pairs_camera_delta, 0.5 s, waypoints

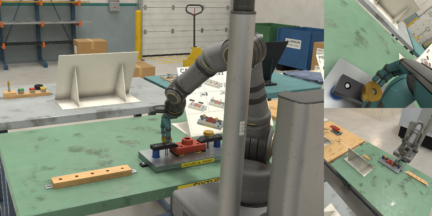R 16 100 1409, -2 96 27, -15 -27 95, 38, tips 12 14 104, 20 64 105, 5 64 105. Base. Camera 578, 2 -96 -28

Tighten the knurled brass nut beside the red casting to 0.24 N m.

position x=+0 y=+3 z=+1 rotation rx=+0.8 ry=-39.0 rz=-11.2 thumb thumb_x=+1 thumb_y=-1 thumb_z=+0 index index_x=+0 index_y=+0 index_z=+0 middle middle_x=+0 middle_y=+0 middle_z=+0 | base forward=+0 left=+1 turn_left=+0.0
